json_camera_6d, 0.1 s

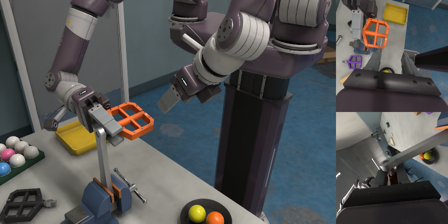R -115 48 637, 69 55 -46, -2 66 75, 27. L 15 -25 636, -46 42 78, 72 -35 60, 55. Base. Camera 614, 1 -86 -51
{"right": {"position": [-0.115, 0.048, 0.637], "rotation": [-0.721, 0.512, -0.467, -0.022, 0.658, 0.753], "gripper": 0.027}, "left": {"position": [0.015, -0.025, 0.636], "rotation": [-0.526, -0.838, 0.145, 0.718, -0.346, 0.604], "gripper": 0.055}, "base": [0.000, 0.000, 0.000]}

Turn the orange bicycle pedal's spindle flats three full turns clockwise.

{"right": {"position": [-0.116, 0.045, 0.636], "rotation": [-0.701, 0.546, -0.459, 0.169, 0.752, 0.637], "gripper": 0.018}, "left": {"position": [0.015, -0.025, 0.636], "rotation": [-0.526, -0.838, 0.145, 0.718, -0.346, 0.604], "gripper": 0.055}, "base": [0.000, 0.000, -0.001]}
